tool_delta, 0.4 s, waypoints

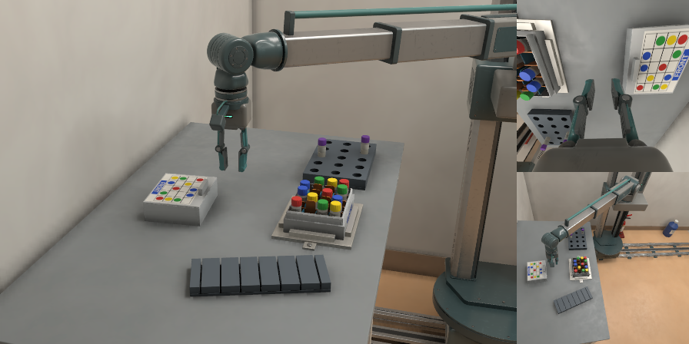R -53 520 1188, 1 100 0, -98 1 21, 27. Base. Camera 635, 0 41 91, 100 0 0

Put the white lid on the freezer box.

R503566518500500498500 B500500500
